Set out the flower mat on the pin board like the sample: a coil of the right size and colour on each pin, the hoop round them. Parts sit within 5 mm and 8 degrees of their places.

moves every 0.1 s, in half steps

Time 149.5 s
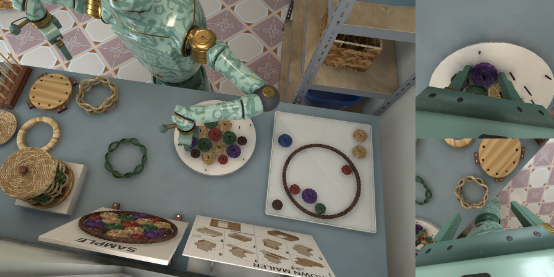C566 R365719435500600500431500573110e319689486 L480781369500600501512499599062e550725385

L500488500
L502468500
L514450498500498502500
L540440491500494500500
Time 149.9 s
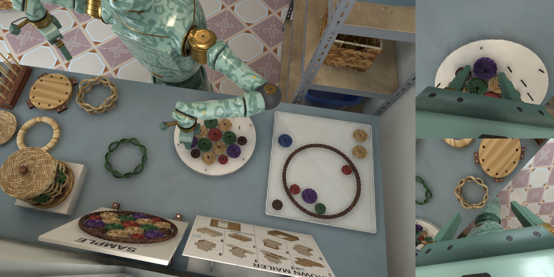C566 R365719435501600500431500573110e319689486 L482774369500600500511500599062e551723386

L571444484500488500500
L594468477500486500500
L609488473500484500500
L613498472500484498500
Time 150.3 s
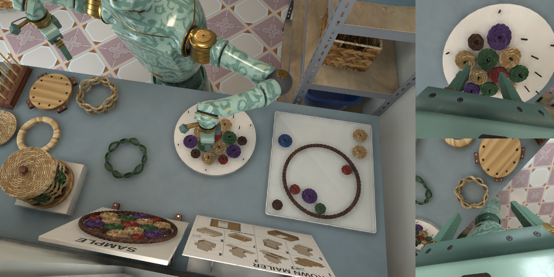C566 R365719435501600500431500573110e319689486 L502768364499600500501500600062e561722399

L613500472500482498500e541512568
L613500472500482498500e533514563
L613500472500482500489e523510554
L613500472500482500500e518508545
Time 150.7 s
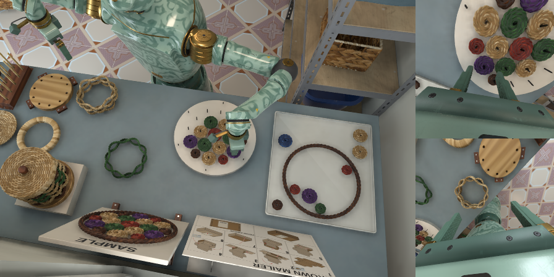C566 R365719435501600500431500573110e319689486 L525768357499600500488500599051e568725412

L613500474500480498500e513508536
L613500472498480498500e509508525
L613500470498480498500e506508517
L613500472500480498500
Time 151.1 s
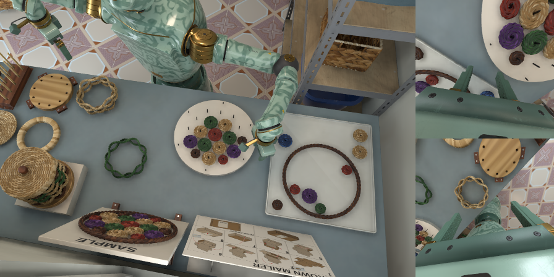C566 R365719435500600500431500573110e319689486 L549768351499600500473500596051e570726419

L611500471500482498500
L611500469498482498500
L613500470498482498500e493502477
L613500472500482498500e489500466
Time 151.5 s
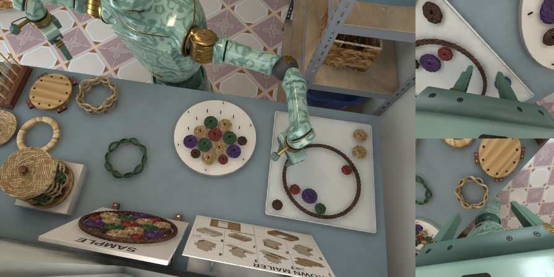C566 R365719435501600500431500573110e319689486 L573768345499600500461499592051e570726416

L607500471500484498500e486496460
L599498474498486498500
L586498478498488498500
L565498483499492496500
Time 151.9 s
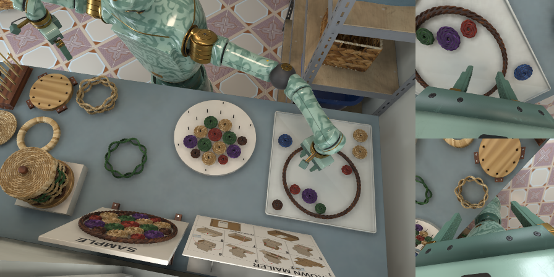C566 R365719435500600500431500573110e319689486 L593768340498600500452499588051e566724407

L542498486499496496500
L519498493
hold
hold
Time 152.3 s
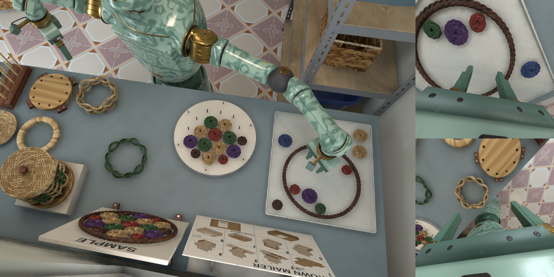C566 R365719435500600500431500573110e319689486 L597768339500600500451500587051e563723402

hold
B499502500
B496507500
B492516500
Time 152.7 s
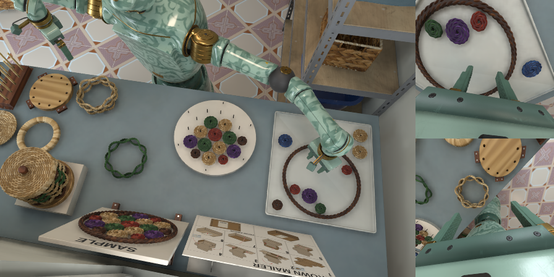C566 R367719435501600500431500573110e320689486 L598767339501600500451500587051e565723403

B487525499
B483531499
B480536499
B480538499
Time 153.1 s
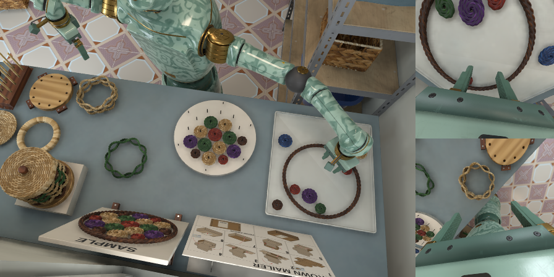C566 R383719435501600500431500573110e335689486 L614768339500600500452500588051e579723402

B480538499
B481536500
B483532500
B487525499
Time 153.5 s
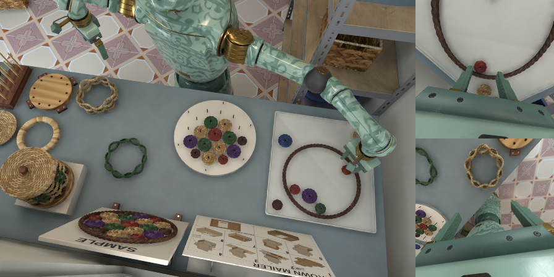C566 R400719435500600500431500573110e352689486 L630768338500600500452500588051e596723402

B491516499
B496507500
hold
hold
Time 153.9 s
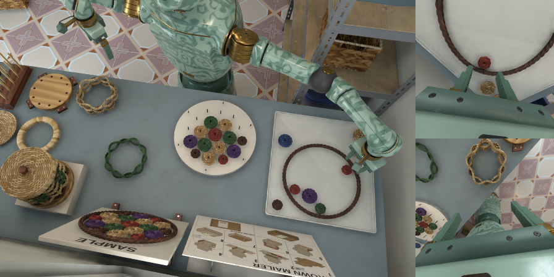C566 R403719435500600500432500573110e357689487 L633768338500600500452500588051e601723402

hold
hold
L500512500
L500528500
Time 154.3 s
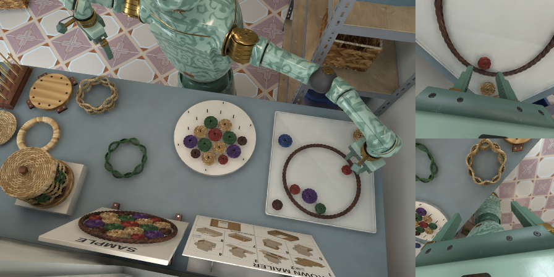C566 R403719435500600500432500573110e357689487 L633769338500600500452500588051e601723402

L500546500
L502554502
L502552502
L502544500
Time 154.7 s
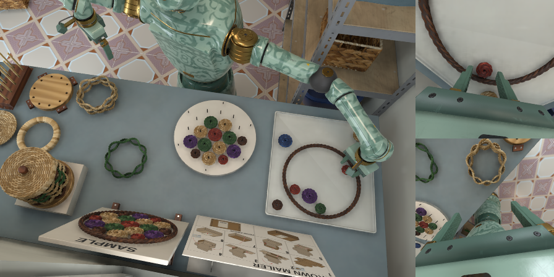C566 R403719435500600500432500573110e357689487 L633781338500600500452500588051e601724403

L500530500
L500518500
L500508502
hold
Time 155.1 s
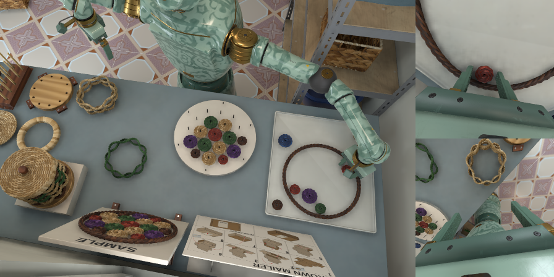C566 R403719435500600500432500573110e357689487 L633784338500600500452500588051e601725403

hold
L502498500500500500480
hold
hold
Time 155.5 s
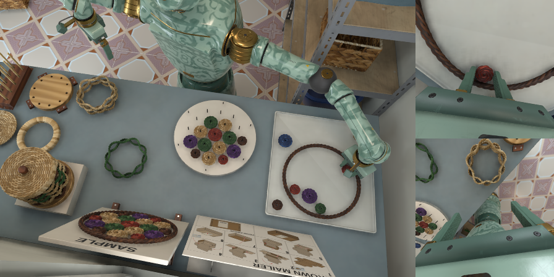C566 R403719435500600500432500573110e357689487 L633784338500600500452500588039e601725403

hold
L500496500
L500480502
L496460501
L480438501500506500500
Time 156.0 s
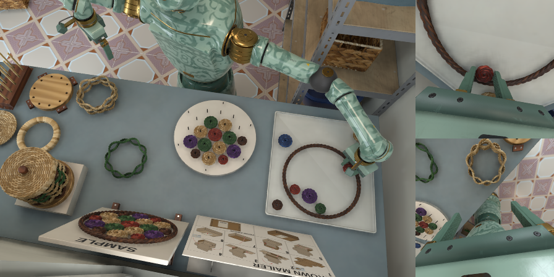C566 R403719435500600500432500573110e357689487 L633779338500600500452500588039e601724403

L460428498500514500500
L432444498500518500500
L407468499500520500500
L393488501502520500500
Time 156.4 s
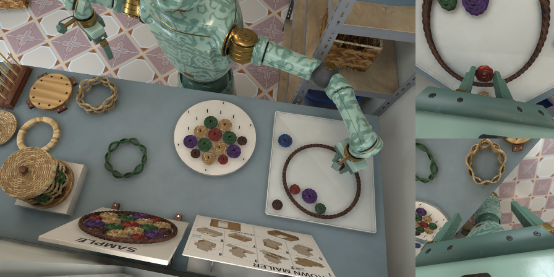C566 R403719435500600500432500573110e357689487 L617769338501600499464501593039e603724408

L391496503502522502500e507506511
L388500506502522502500e503508505
L390500509500522502500
L389500511500524502500
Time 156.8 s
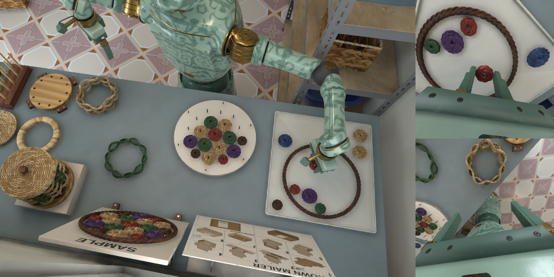C566 R403719435500600500432500573110e357689487 L594768339501600499479501598039e604725410

L391502515502524502500
L389502516502524502500
L388500518502524500500
L390500523502526500500
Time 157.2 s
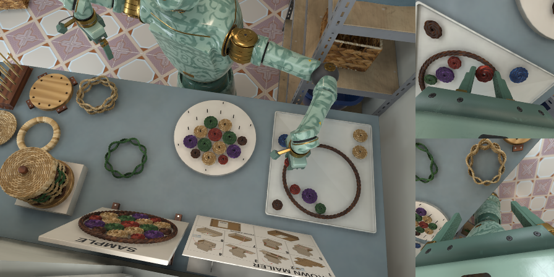C566 R403719435500600500432500573110e357689487 L571769342501600499497501600039e603724407

L391500527502526502500
L391500529502526502500
L393502529500526502500
L392502533500526500500
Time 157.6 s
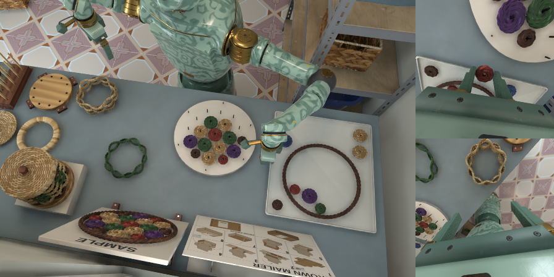C566 R403719435500600500432500573110e357689487 L548769348501600499516501599039e599723400

L396500538502524500500
L397500540502524502500
L399500542500524502500e461488450
L399500544500524500500
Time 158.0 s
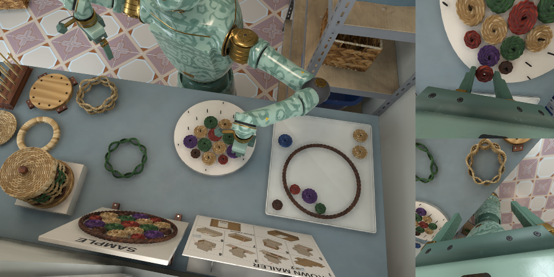C566 R403719435500600500432500573110e357689487 L527769356501600499533501594039e592722390

L400498546500524500500
L400500550502524502500
L404498551502522502500
L406498553500522502500
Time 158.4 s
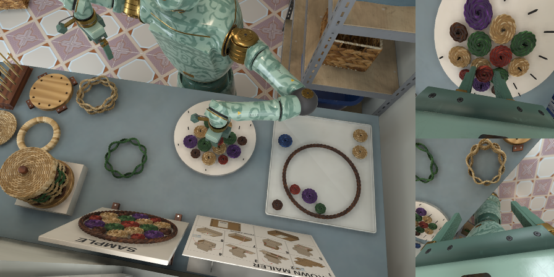C566 R403719435500600500432500573110e357689487 L506769367501600500548500587039e579719378

L407500556500522500500
L407502559500520500500
L411502558502518502500
L424506554502516502500
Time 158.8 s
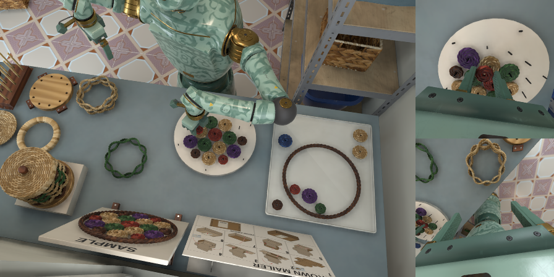C566 R402719435500600500432500573110e357689487 L487770379501600500561500579039e560717368

L439510546500512502500
L459516531500508500500
L475518519
L489512508
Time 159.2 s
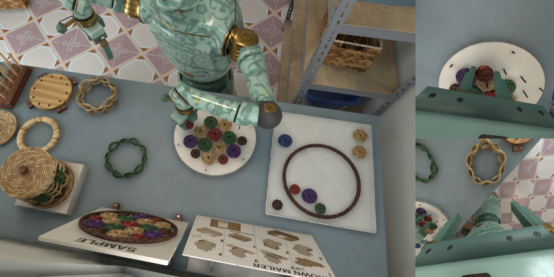C566 R402719435500600500432500573110e357689487 L479773384501600500565499576039e548717364

L498504502500500502500
hold
hold
hold
L498496498
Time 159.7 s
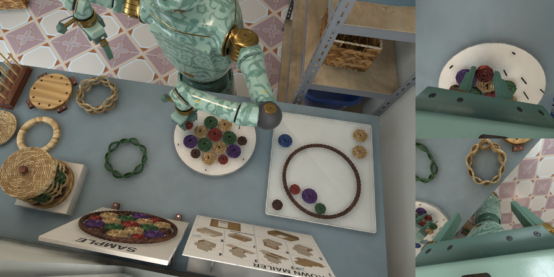C566 R402719435500600500432500573110e357689487 L479773384500600500564500576039e548718364

L497496495
L497502495
L498508498
L500510500
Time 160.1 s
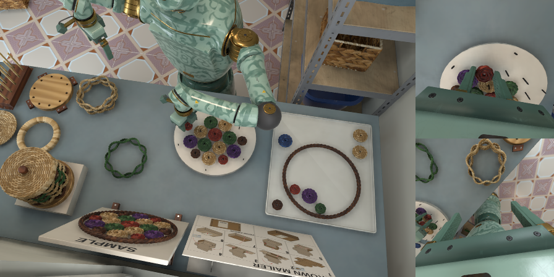C566 R402719435501600500432500573110e357689487 L478774383500600500564500576039e547718364

L502510500
L502512500
L500512502
L500510502
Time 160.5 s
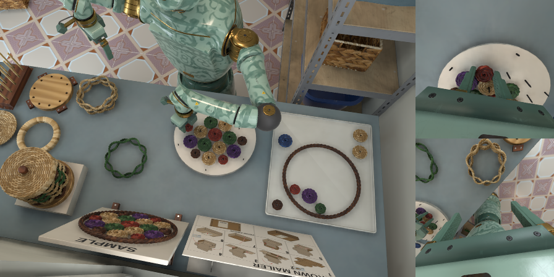C566 R403719435500600500432500573110e357689487 L478776383500600500564500576039e547720364

L500510500
L502510500
L502512500
L500512500
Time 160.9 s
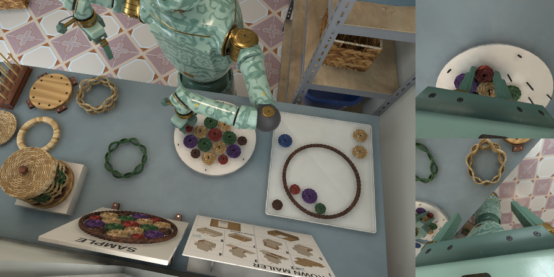C566 R403719435500600500432500573110e357689487 L478779383500600500564500576039e547722364

L500510502
L502510502
L502508500
L500498500
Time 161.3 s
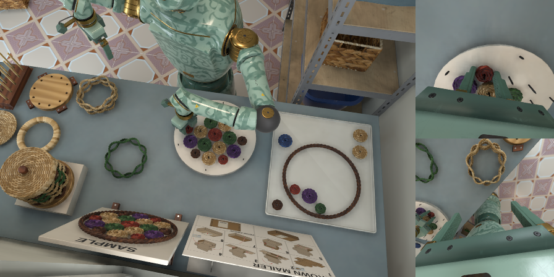C566 R402719436500600500432500573110e357689487 L478781384500600500564500576039e547723364

hold
hold
hold
hold
hold
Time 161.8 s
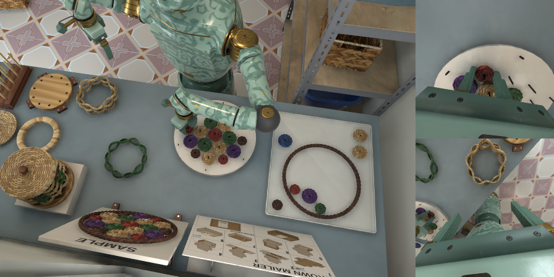C566 R403719435500600500432500573110e357689487 L478781383500600500564500576039e547723364

L502500500500500500510
L502500500500500500506
hold
L500498502
hold
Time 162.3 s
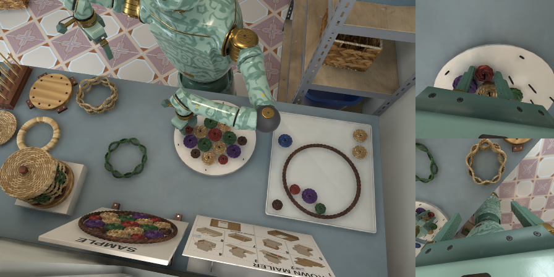C566 R403719435500600500432500573110e357689487 L479781383500600500564500576045e547723364

L500486502
L500468500
L514450488500498500500
L533442468500492500500
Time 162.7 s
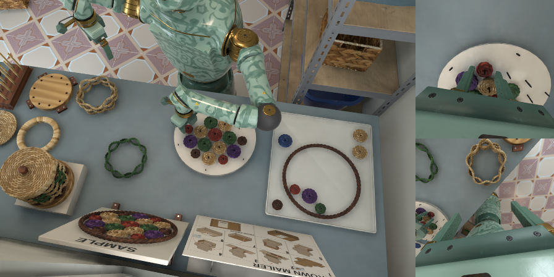C566 R402719435501600500432500573110e357689487 L479775382500600500564500577045e549719364

L553452451500488500500
L570472437500484500500
L583488429500482500500
L587496430500482500500
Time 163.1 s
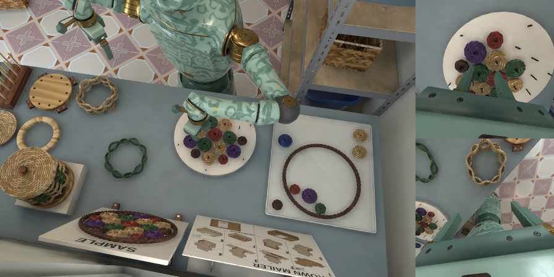C566 R403719435501600500432500573110e356689487 L493768370500600500555500583045e565717370

L588500432500480498500
L590500436500480498525
L591500440498480500500
L595500443498480500500
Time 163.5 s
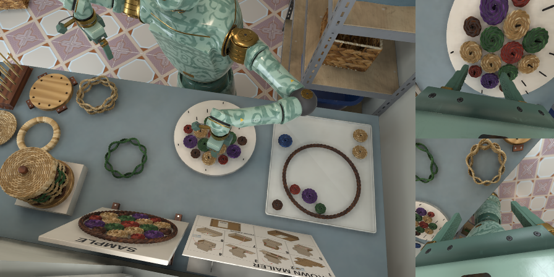C566 R402719435501600500432500573110e356689487 L512768356500600500543500590070e580720379

L597500445500478498500
L598498449500478498500
L599498456498478500500
L603500460498476500500
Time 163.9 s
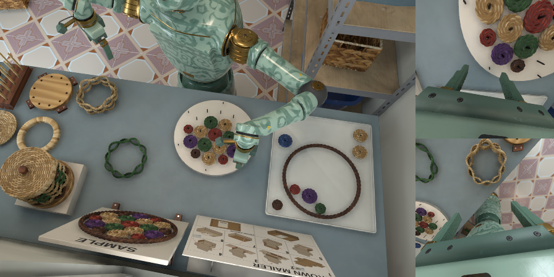C566 R402719435501600500432500573110e356689487 L533768345500600500528500596070e590721388

L604500466500476498500
L605500471500478498500
L609498475500478500500
L608498481498476500500
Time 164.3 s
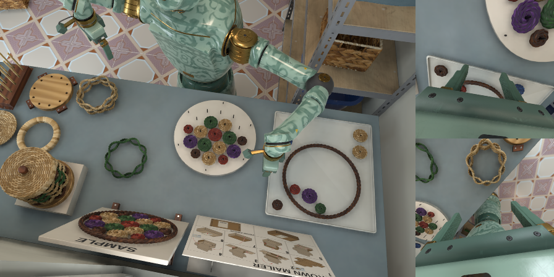C566 R402719435501600500432500573110e356689487 L555768339500600500511500599070e597723396

L607500487498476500500
L608500493500478498500
L607498497500478498500
L609498501500478500500
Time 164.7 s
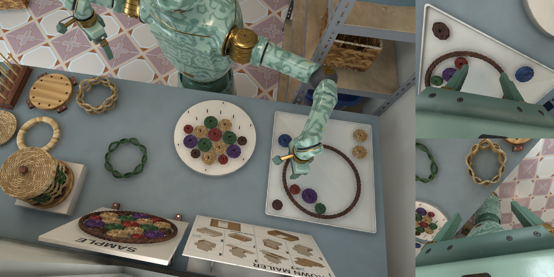C566 R403719435501600500432500573110e356689487 L578768336500600500494500600070e601723404

L610500508498478500500e518508531
L607500513498478498500e516512529
L607500517500478498500
L606500521500478500500
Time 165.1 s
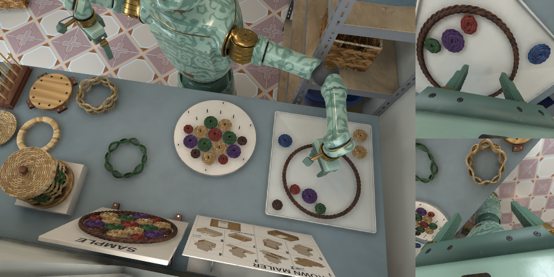C566 R403719435501600500432500573110e357689487 L601768339500600500478500598070e604724410

L607500527500478500500
L603498531500480500500
L602500535500480498500
L602500537500480498500
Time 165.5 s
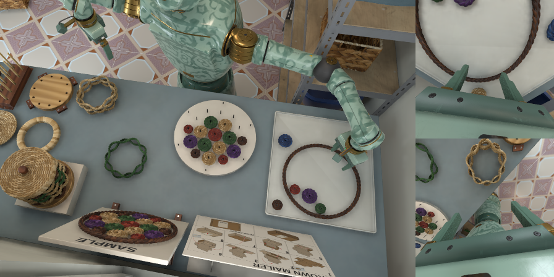C566 R403719435501600500432500573110e356689487 L624768345499600500463500593070e606725414

L601504541500480498500e501510508
L597512542500482498500
L583526538500484500500
L565538529498488500500
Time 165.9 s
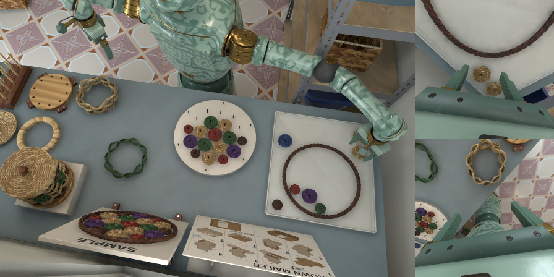C566 R403719435501600500432500573110e356689487 L644771354499600500451499587070e606726414

L542540520498492498500
L521536509
L506524503500498498500
L502508500
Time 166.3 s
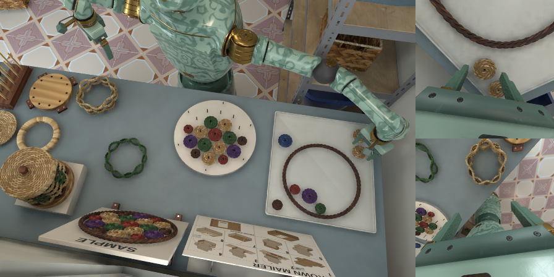C566 R403719435501600500432500573110e356689487 L650779356500600500448500585070e606727414

hold
hold
L498500500
L498508502
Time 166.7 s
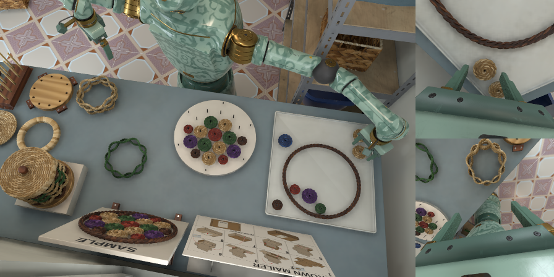C566 R403719435500600500432500573110e357689486 L649779356500600500447500585070e606727414

L500516502
L500520502
L500520500
L500516500
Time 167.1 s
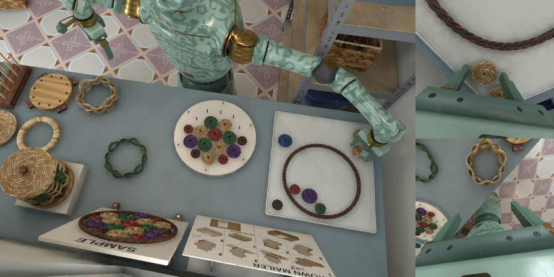C566 R403719435500600500432500573110e357689486 L649783357500600500447500585070e606727414

L500510500
hold
hold
L502498502500500500480
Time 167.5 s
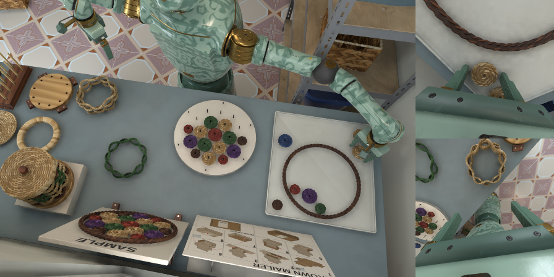C566 R403719435500600500432500573110e357689486 L649784356500600500447500585070e606728414

hold
hold
hold
L500496500
L500480500500500500493
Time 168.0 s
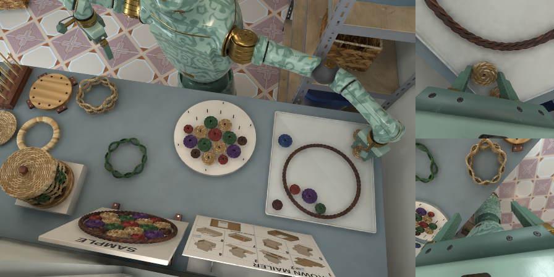C566 R403719435500600500432500573110e357689486 L650784357500600500447500585056e606728414

L496458499500502500504
L479438493500508500500
L456430484500516500500
L429444472500524500500
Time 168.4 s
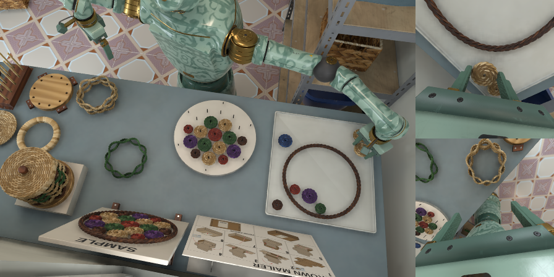C566 R403719435500600500432500573110e357689486 L645773355500600500452500588056e606726415

L408468465500526500500
L398488463500526500500e502506502
L392496466500528502500
L391498470500530502500
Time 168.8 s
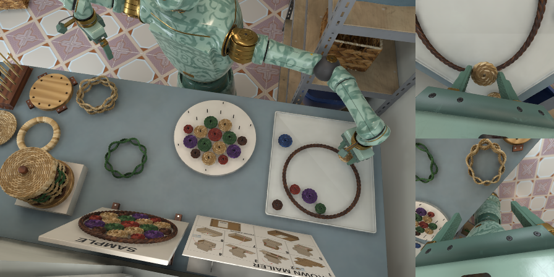C566 R403719435500600500432500573110e357689487 L625768347501600499470501595056e607726416

L389500474502532502500
L388500478500532502500
L387500482500532502500
L389498488500532502500
